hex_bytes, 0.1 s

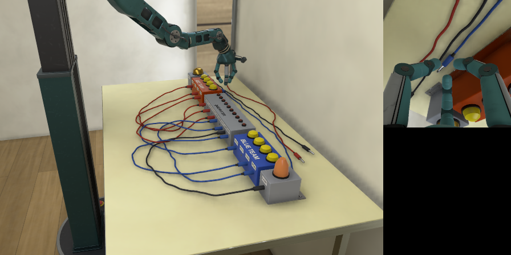R 163 576 1658, 0 100 0, -87 0 -48, 27, tips 0 -22 153, 18 11 152, -19 11 152. Base. Camera 1417, 0 45 89, 100 1 0

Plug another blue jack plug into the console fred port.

80B84889981D7FF8C5D20800800800800800800800800800800800800
